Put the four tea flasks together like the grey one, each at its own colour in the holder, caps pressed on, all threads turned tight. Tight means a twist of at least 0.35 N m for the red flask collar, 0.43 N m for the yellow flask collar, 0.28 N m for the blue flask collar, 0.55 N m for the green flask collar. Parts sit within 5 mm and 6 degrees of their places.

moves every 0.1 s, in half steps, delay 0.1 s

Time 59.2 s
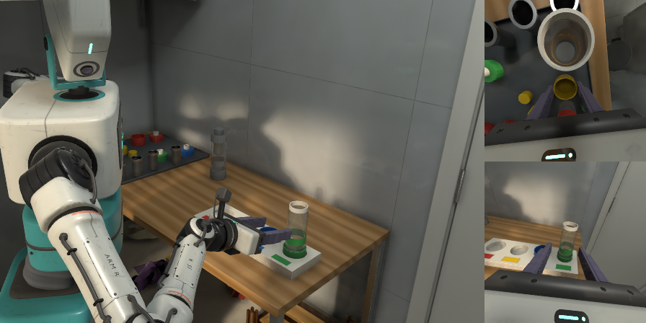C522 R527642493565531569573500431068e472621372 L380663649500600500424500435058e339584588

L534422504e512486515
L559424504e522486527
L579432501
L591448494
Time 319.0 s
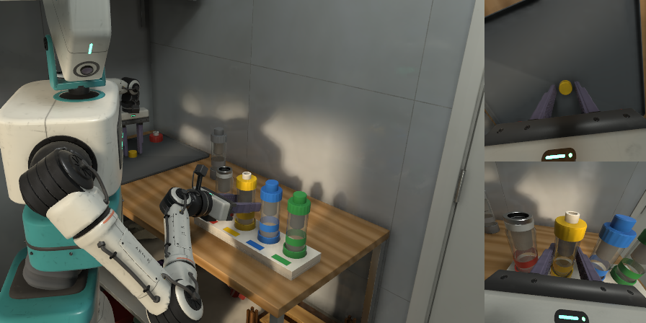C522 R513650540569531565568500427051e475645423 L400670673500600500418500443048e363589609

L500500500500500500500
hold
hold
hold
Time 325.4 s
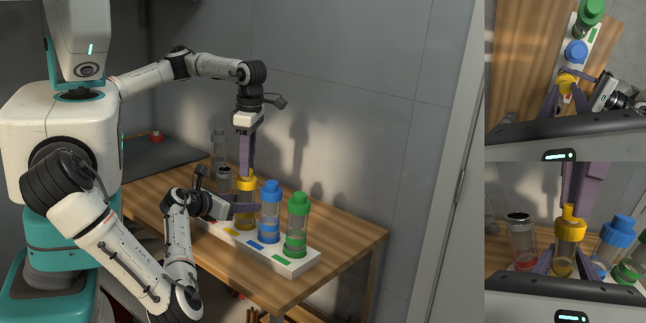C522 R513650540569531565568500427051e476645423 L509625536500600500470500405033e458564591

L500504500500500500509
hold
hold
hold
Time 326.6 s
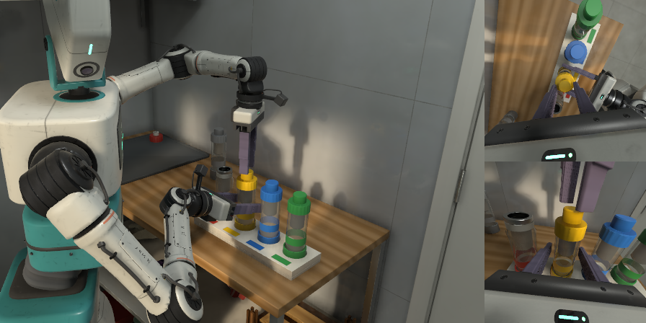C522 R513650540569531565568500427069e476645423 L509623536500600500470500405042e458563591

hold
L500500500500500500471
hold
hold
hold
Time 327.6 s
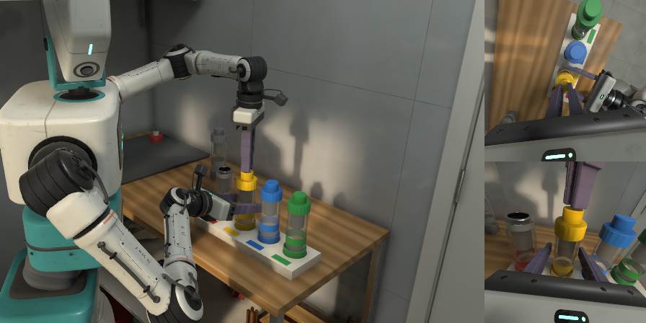C522 R513650540569531565568500427069e476645423 L509623536500600500470500405013e458563591

L500514500
L499518502
L499524502
L499530502
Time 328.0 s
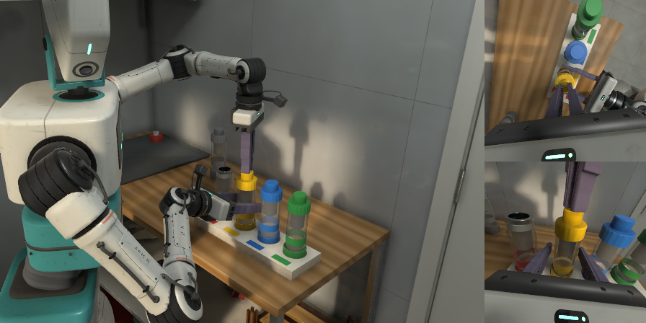C522 R513650540569531565568500427069e476645423 L509624536501600500470500405013e458564591

R502502501 L499538502
L499540502
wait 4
R505502503
R507502504
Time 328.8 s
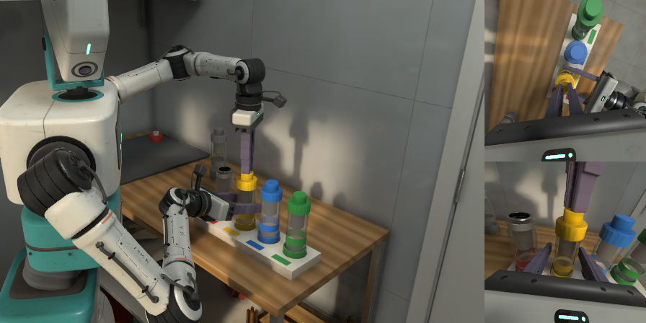C522 R513650540569531565568499427069e475645423 L509624535501600500470500405013e458564591

hold
hold
hold
R492496489 L499520502
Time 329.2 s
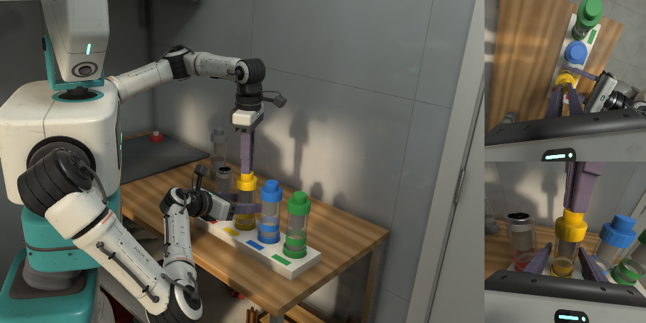C522 R513650540569531565568500427069e476645423 L509624535501600500470500405013e458564591

R478490477 L498502504
R469486468 L495482509499498502500
R462482464 L489464521500494500500
R456480459 L476460546500488496500
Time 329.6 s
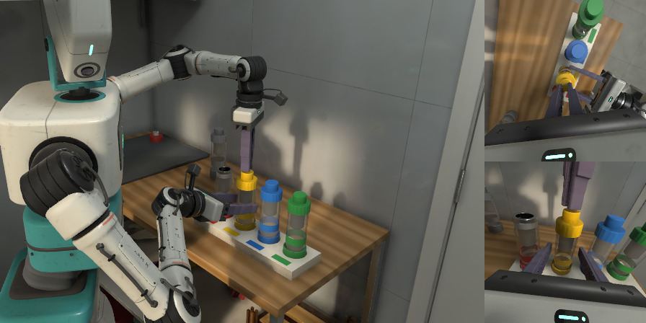C522 R508648535569531565568500427069e475646420 L508622537500600500471500404013e458564591

R453482461500500500500 L466470568498484495500
R448486484500494500500 L457486586498482495500
R443490510500490500500 L452498595499478493500
R445496532500486500500 L451506596499476493500e406516561
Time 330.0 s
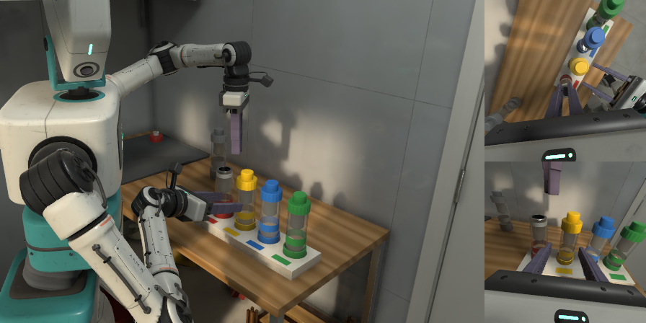C522 R497644529567531567571500429069e472647415 L500616553504600499484500401013e446563602

R451500546500484500500 L451510596499476493508
R466506556500486500500 L449514595499476493500
R481508562502488501500 L449518595501476494515
R505514559500492500500 L451518596501474494500
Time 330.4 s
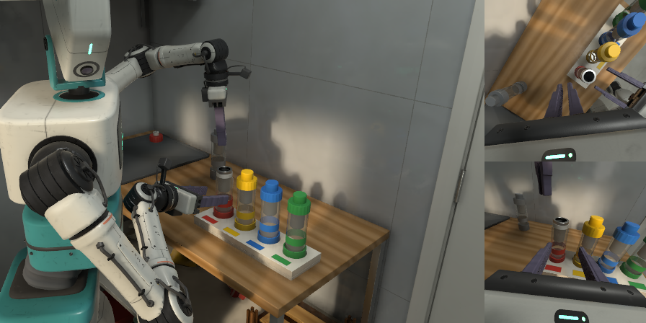C522 R488644540560531574578500437069e471648422 L489619574511599500502499400013e424568614

R526520554500496500500 L451518596502474492516
R535520550 L451518596502474492500
R533518545 L451518596502472492507
R528516537 L451518596504472493500
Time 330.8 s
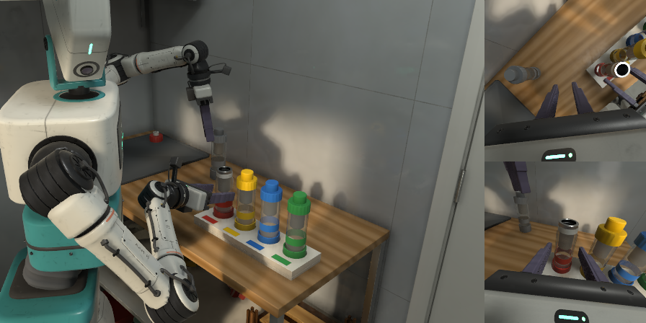C522 R493648551558531575579500439069e473646430 L479622595517598503522499402042e403577619

R523514530 L449518597504472493508
R513506518 L449518597505472491500
R504502505 L450518598505472491508
L450518598506470492500e441528480
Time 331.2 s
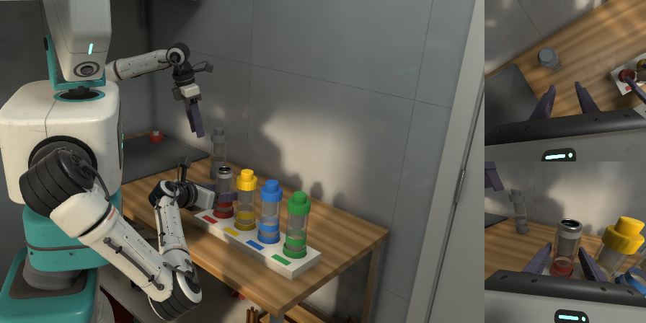C522 R497650557558531575579500439069e474645434 L468626616522597509542499409058e383584617

L450518598506470494507e445530480
L450516598506472492500e452524479
L450516598506472492505e458518480
L449518597507472495500e468516483
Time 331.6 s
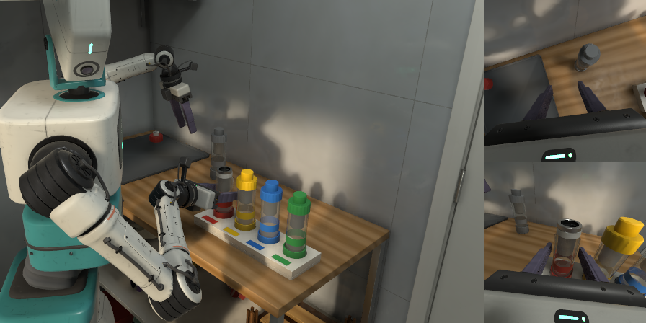C522 R497650557558531575579500439069e474645434 L457630638525595518561499421070e371589613

L449516600507472495500
L449514600508472493500
L448514599508472493500
L448514599509472496500e489510492
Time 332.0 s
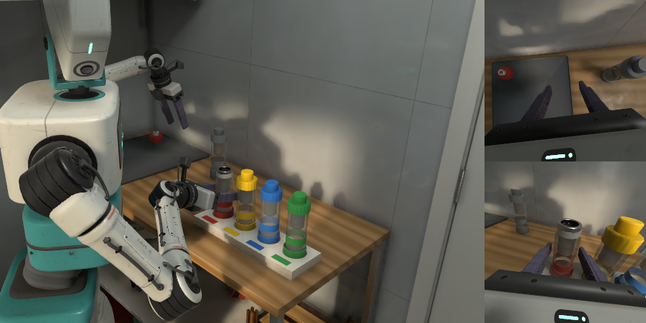C522 R497650557558531575579500439069e474645434 L445634660525593528576499435070e365592609

L449514600509472496500
L449514600509474496500
L449514600509474496500
L450514598509474496500e512502507
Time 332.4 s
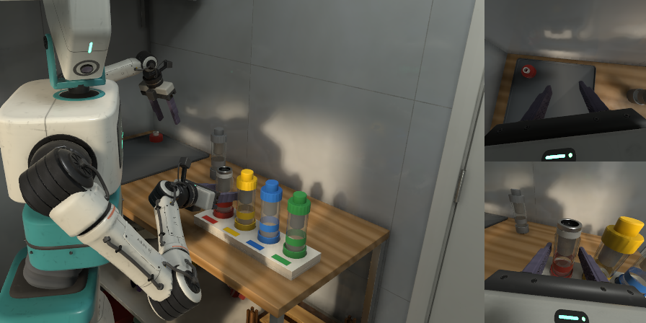C522 R497650557558531575579500439069e474645434 L434637682521590537588499452070e364592609

L450514598509476496500
L452518599508478498500
L452520599510478498500
L456528592510480498500
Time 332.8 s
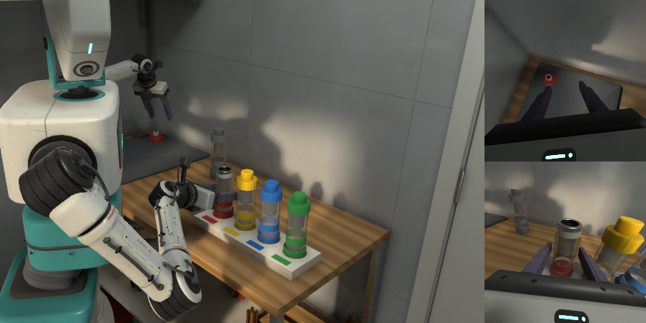C522 R497650557558531575579500439069e474645434 L423641704516588545595499468070e368591611

L464534581507482499500
L475540559504488500500
L486542540504494500500
L493536521
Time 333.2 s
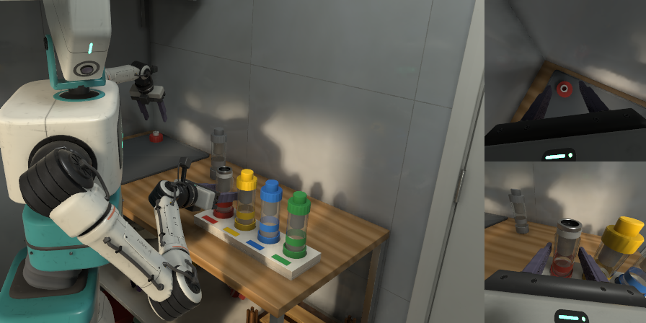C522 R497650557558531575579500439069e474645434 L415649719511586550598499479070e378587615

L498528508503498499500
L499516502
L502504501500500500500
hold
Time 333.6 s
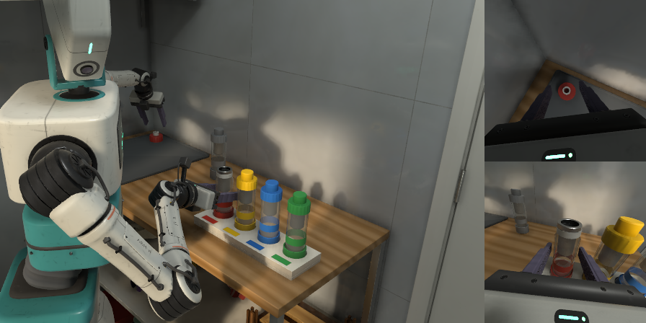C522 R497650557558531575579500439069e474645434 L414654721511585552598499481070e381587616

L503500499
hold
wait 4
R498500499
hold
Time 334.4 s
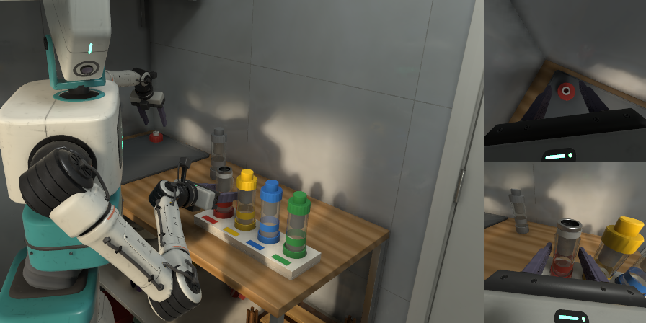C522 R497650557558531575579500439069e474645434 L414654721511585551598499480070e381587616

R498500499
hold
hold
L500524500
L500548500
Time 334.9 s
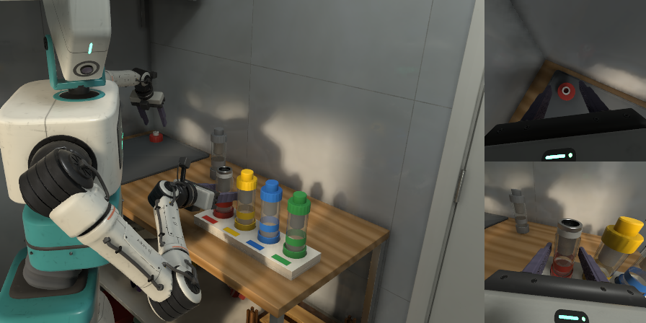C522 R497650556558531575579500439069e474645434 L415654721511585551598499480070e381587616

L500556500
L500550500
L498540499
L500528500
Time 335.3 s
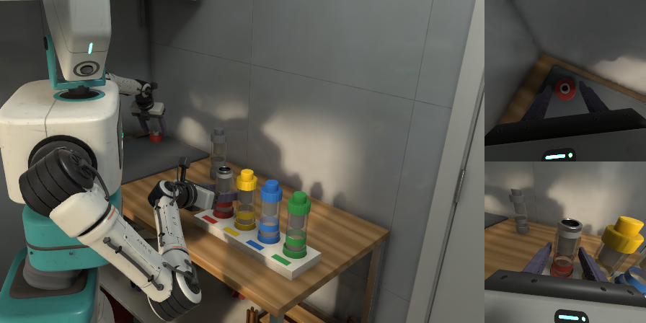C522 R497650556558531575579500439069e474645434 L414666721511585552598499480070e385586617

L500514500
hold
hold
L500500500500500500474
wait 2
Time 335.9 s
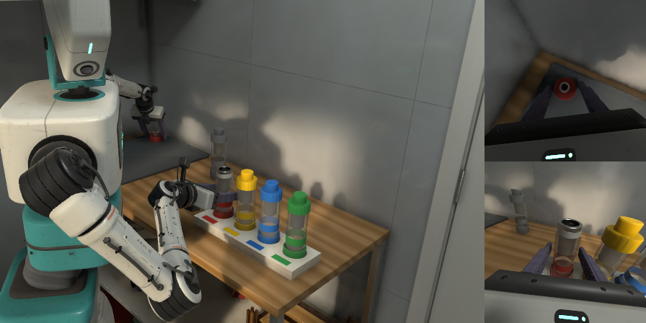C522 R497650556558531575579500439069e474645434 L414669721511585552598499480070e388586618

hold
hold
hold
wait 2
L504480488498504499500
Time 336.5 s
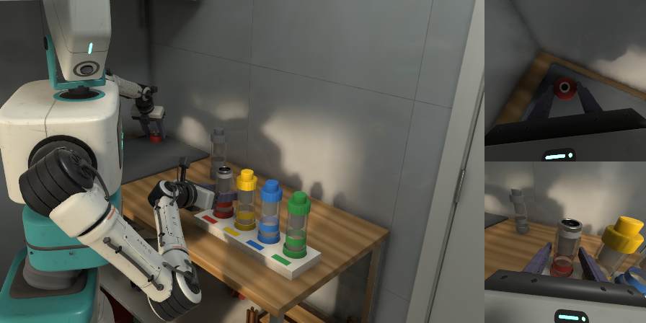C522 R497650556558531575579500439069e474645434 L414669721511585552598499480056e388586618

L511458474498508499500
L521446452500514500500e417502477
R500500500500500500470 L532444431500520500500
L538448416502524501500
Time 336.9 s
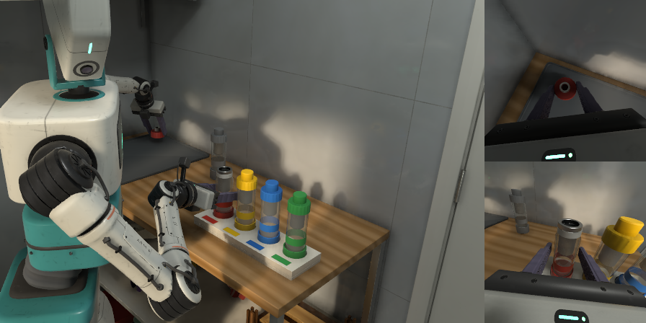C522 R497650557558531575579500439069e474645434 L418660713515585550596499473056e376587615

L545458406500526500500
L548466401498528499500e443502467
L551472400498530499500e454508471
L552474401498532499500
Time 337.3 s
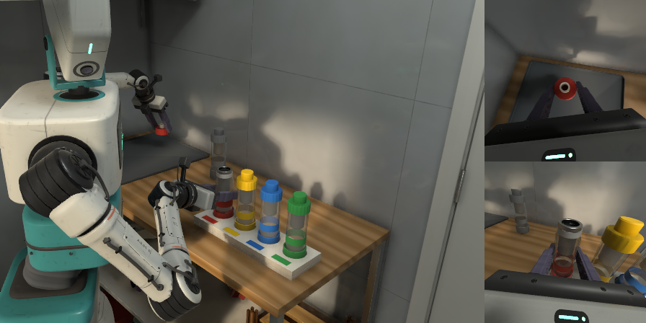C522 R497650557558531575579500439051e474645434 L427650693524585547589500455056e361587607

L553476399497532501500
L552478397497532501500e479498484
L554476397497534501500e482502486
L553476399496534500500e486506488
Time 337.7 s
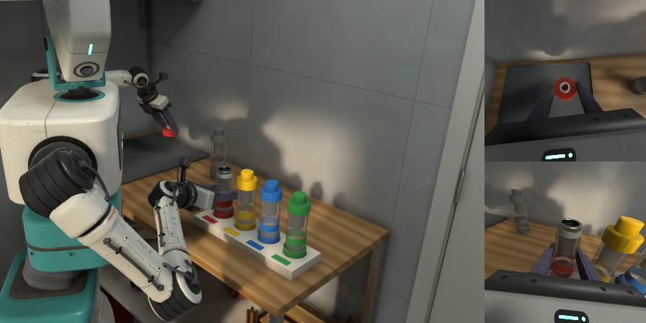C522 R497650557558531575579500439051e474645434 L438644671534585541576501435056e354587602

L554476397496534500500e492502494
L554478397498536499500e496502495
Re500506500 L552476398498536499500e500502500
L552472398497534501500e508500506
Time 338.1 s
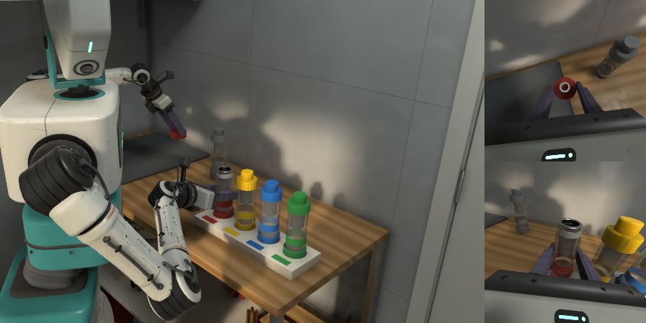C522 R497650557558531575579500439051e474645434 L450638650544585531557500418056e351588600

Re500504500 L552474398497534501500e514500512
L553472399498534499500e521496516
L552474398498534499500e522500518
L551470400498534499500e531496523
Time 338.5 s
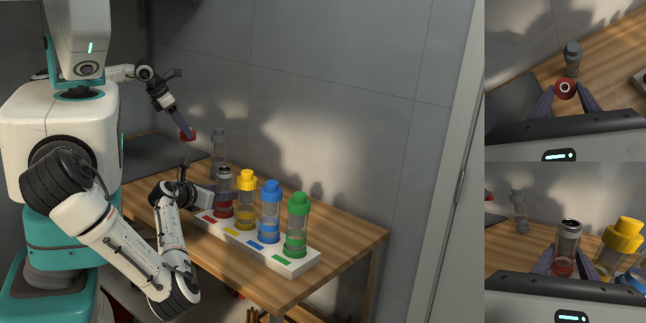C522 R497650557558531575579500439051e473645434 L461631628549585518535500406056e354587603

L549472399497534501500e540496528
L548470401498532499500e546496529
L548472401500532500500e553494533
L546470400500532500500
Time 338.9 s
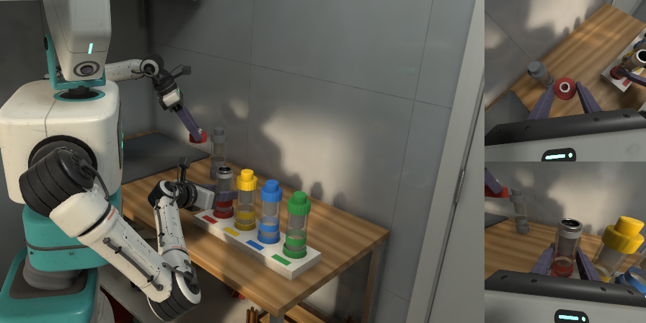C522 R497650557558531575579500439051e473645434 L471625606552585505511500401056e362586608

L547472398498532499500
L546472400498530499500
L544474399498528499500
L544476399500528500500
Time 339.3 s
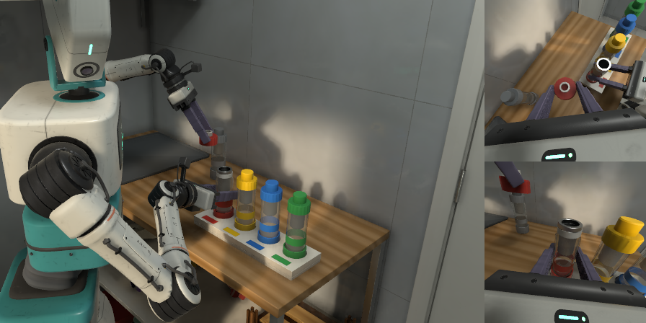C522 R497650557558531575579500439051e474646434 L481619583552585493487500401056e378584615

L544478399500526500500
L541486402498524499500e593480508
L534494410498522499500e583478501
L527510428498514499500
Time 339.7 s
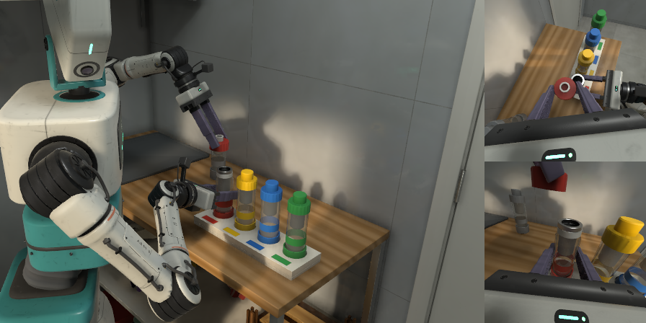C522 R497650557558531575579500439051e474646434 L490615562549585483469500405056e399580619

L519524447498508499500
L509528471
L504524488
L501514498
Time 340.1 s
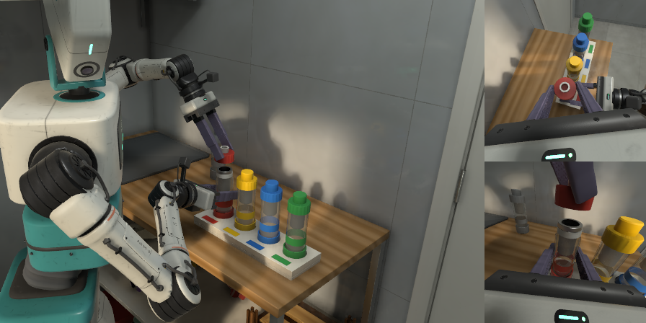C522 R497650557558531575579500439051e474646434 L494620552549585480464499407056e410578618

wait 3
L500500500
hold
hold
L498510499
L498520499
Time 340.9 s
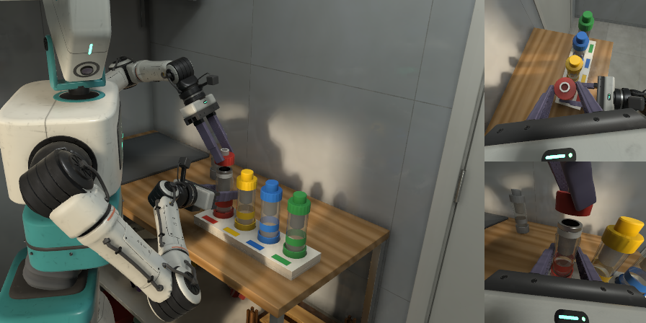C522 R497650557558531575579500439051e474646434 L494621552549585480464499407056e410579619

L499522502
L499520502
L500516500
L500512500500502500500
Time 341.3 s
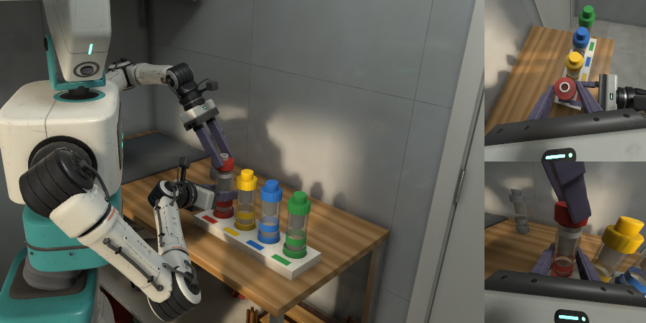C522 R497650557558531575579500439051e474646434 L494626552549585480463499407056e409580619

L500508500500516500500
L500512500502532501500
L499514497501538503500
L499516497500538504500
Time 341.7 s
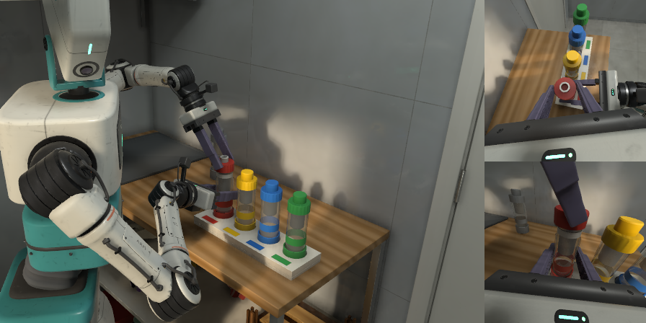C522 R497650557558531575579501439051e474645434 L494627552547584475453500412056e407581619

L496518498500540504500
L496518498500540504500
L495520497500540504500
L496522495502540505500
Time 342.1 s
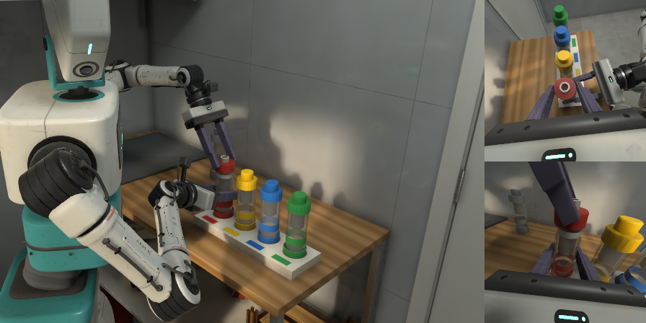C522 R497650556558531575579501439051e474646434 L494627552539584463430501429056e406582619

L495522497501540507500
L495518497501538507500
L498516499503524504500
L500512500502510501500
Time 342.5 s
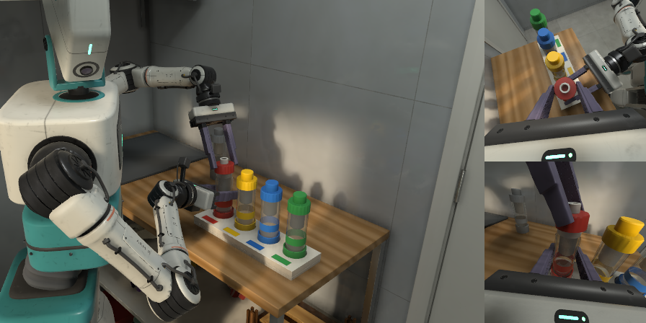C522 R497650557558531575579500439051e474645434 L493628551525585453413499452056e411583619

hold
hold
L499504502500510500500
L499502502500520500500e514496496
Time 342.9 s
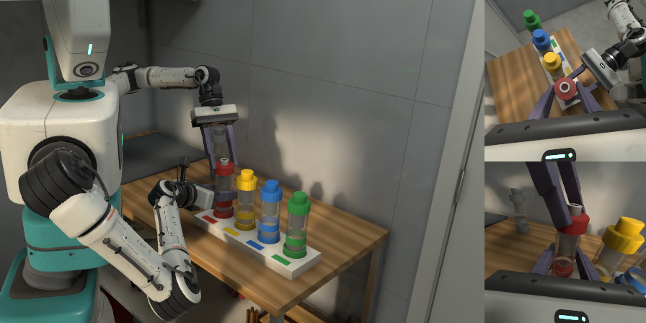C522 R497650557558532575579500439051e474645434 L493629551523585452411499455056e413583618

L499502502500522500500
L499502502500522500500
L497502501500524500500
L498502499500524500500
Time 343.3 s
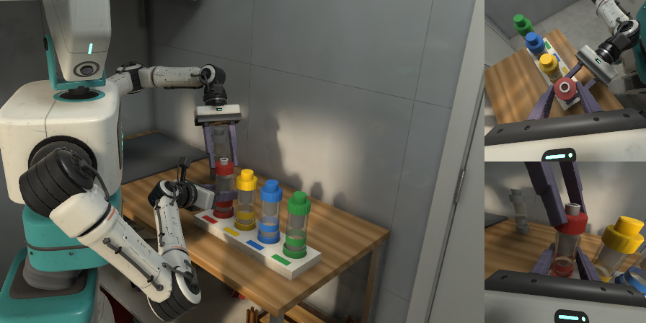C522 R497650557558531575579500439051e474645434 L493628551515585449405499469056e416582618

L500502496502524501500
L502502496500524500500
L502502496500524500500
L501502498500522500500
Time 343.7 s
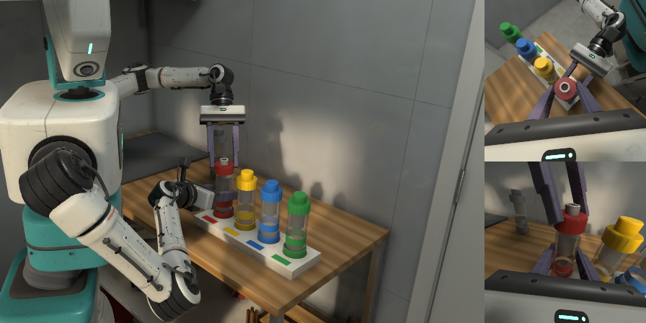C522 R497650556558531575579500439051e473646434 L493629551506585448401499487056e421583617

L500502500500522500500
L502502501500524500500
L501502503500524500500
Re501500498 L499500502500522500500e523494492
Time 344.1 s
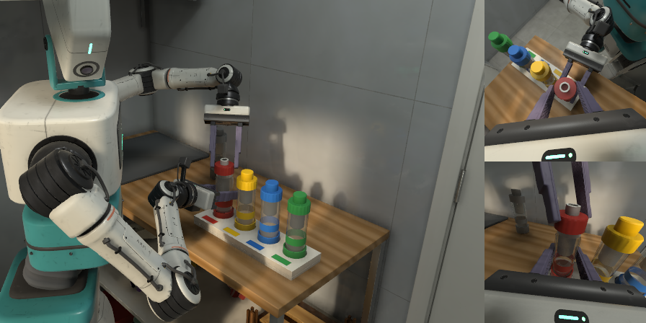C522 R497650557558531575579500439051e474645434 L493629551497585448400499504056e427583615

L497500501500522500500
L498500499500522500500
L499502497500524500500
L498502499502524501500
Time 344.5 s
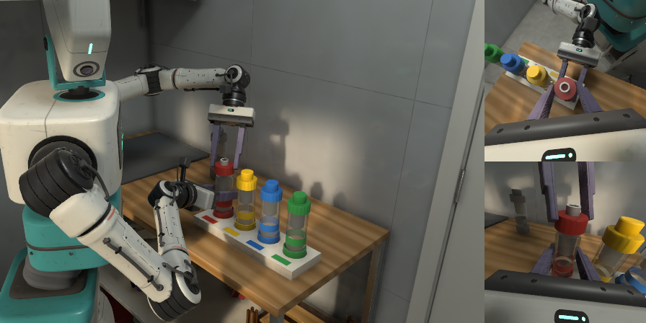C522 R496650557558531576579500439051e474645434 L493629551488585448402500521056e431583613

L498504499500522500500
L497504501500520500500
L497502501500514500500
hold
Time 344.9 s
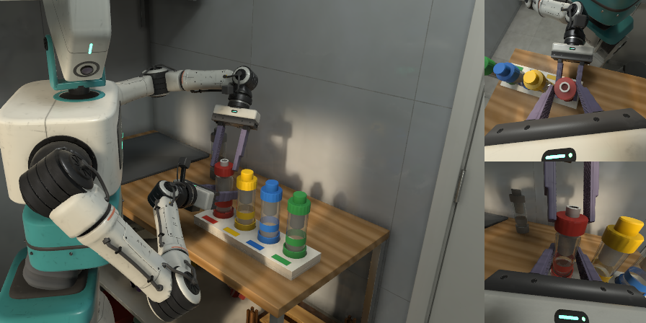C522 R496650557558531575579500439051e473646434 L493629551480585451407500537056e437583611

L500502500
hold
L500502500502502501500
L498502499500516500500
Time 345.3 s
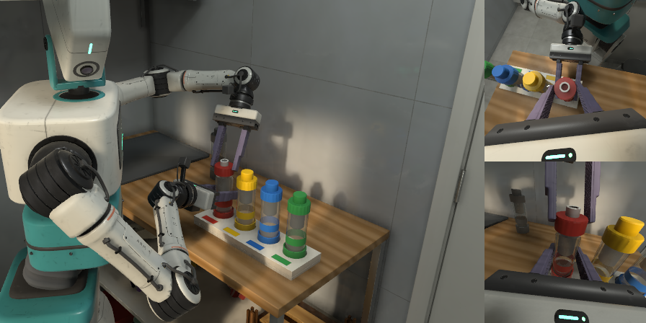C522 R496650557558531575579500439051e474645434 L493629551479585452408499540056e438583610

L497502501500532500500
L497502501500538500500
L498502499500538500500
L497502501500540500500
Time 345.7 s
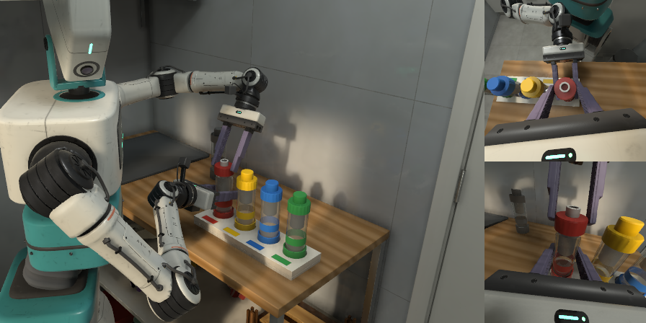C522 R496650557558531575579500439051e473646434 L493629551469585458419500559056e443583607

Re500500500 L497502501500540500500e536482474
L498502499500540500500e532466474
L498502499500536500500e529466475
L500502500500522500500
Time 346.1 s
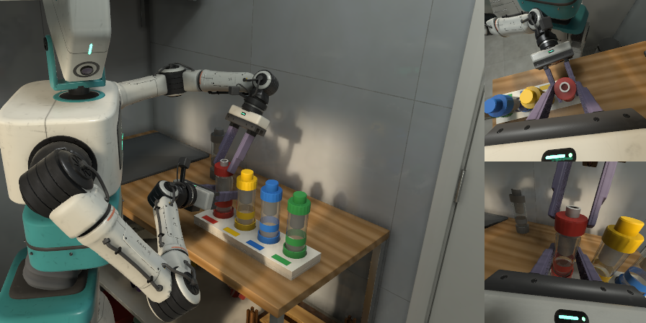C522 R496650557558531575579500439051e473646434 L492629552458585469440499580056e451579601

L499502502500508500500
hold
hold
L498502499500500500510
hold
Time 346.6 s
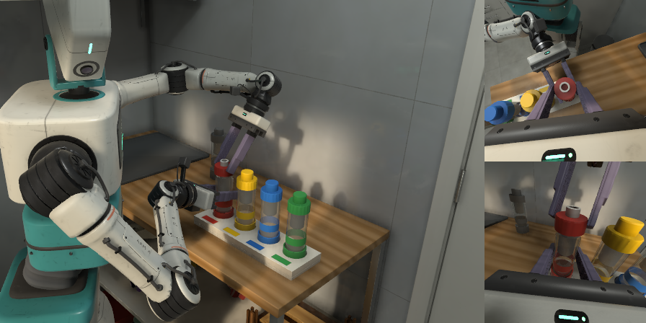C522 R496650557558531575579500439051e473645434 L492629552456585471445500584056e453577600

hold
hold
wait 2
L502500501501500498500
L502502501509500487500
